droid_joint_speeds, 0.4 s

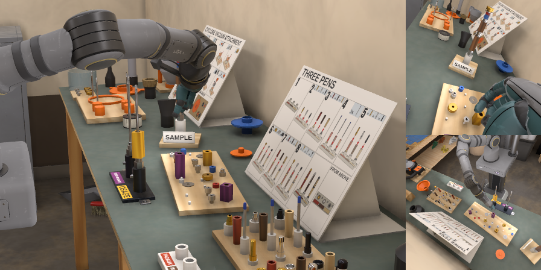R joints 30 69 73 81 -34 47 -21, 518 235 952, -29 18 -94, 53 85 0, 20, tips 14 16 91, 14 62 92, 5 36 62. Torso joints 577. Base. Camera 144 -1221 1339, 27 92 -28, 96 -29 -1

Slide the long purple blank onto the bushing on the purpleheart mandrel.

[-0.34, 0.36, 0.04, -0.66, 0.02, 0.61, -0.76, 0.75, 0.000, 0.000, 0.000, 0.000, 0.000, 0.000, 0.000, 0.000, 0.000, 0.000, 0.000, 0.000, 0.000]
